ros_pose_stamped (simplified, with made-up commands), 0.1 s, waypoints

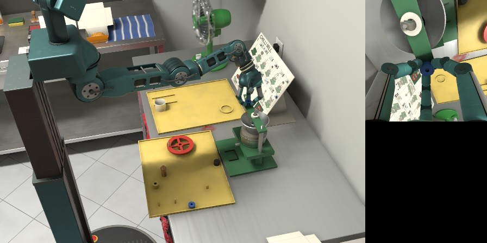R 707 105 238, 1 -1 -100, -70 72 -1, 21, tips 0 -17 152, 17 10 152, -18 10 151. Base. Camera 188 -1266 1356, 13 75 -64, 98 -20 -4
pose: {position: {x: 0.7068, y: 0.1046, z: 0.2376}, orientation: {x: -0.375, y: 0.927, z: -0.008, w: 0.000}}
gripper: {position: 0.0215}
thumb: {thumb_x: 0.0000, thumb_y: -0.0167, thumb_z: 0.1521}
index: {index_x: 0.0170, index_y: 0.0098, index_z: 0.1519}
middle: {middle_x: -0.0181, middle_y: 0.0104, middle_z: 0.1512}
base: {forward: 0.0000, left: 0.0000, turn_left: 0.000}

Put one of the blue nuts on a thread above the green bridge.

pose: {position: {x: 0.7087, y: 0.1060, z: 0.2372}, orientation: {x: -0.367, y: 0.930, z: -0.007, w: 0.004}}
gripper: {position: 0.0230}
thumb: {thumb_x: 0.0000, thumb_y: -0.0172, thumb_z: 0.1521}
index: {index_x: 0.0179, index_y: 0.0097, index_z: 0.1518}
middle: {middle_x: -0.0191, middle_y: 0.0114, middle_z: 0.1512}
